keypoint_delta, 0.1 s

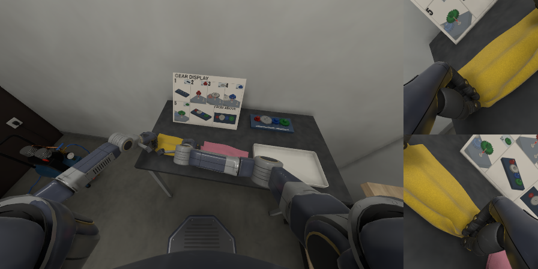R -79 652 370, 1 100 4, 2 -4 100, 1, tips 15 32 126, 21 46 124, 4 49 126, -12 47 122, -28 49 109. L -265 651 410, 1 100 4, -36 4 -93, 0, tips 16 -35 126, 21 -48 125, 3 -49 125, -13 -47 122, -27 -49 110. Base. Head 0 53. Camera 668, 0 80 61, 100 0 0

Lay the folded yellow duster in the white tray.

R501501501500499506500500497t501519494i500496498m501495498r500500500l500500500 L499501501500500501500500501t501483495i499507497m500502499r500500500l500500500 B500500500
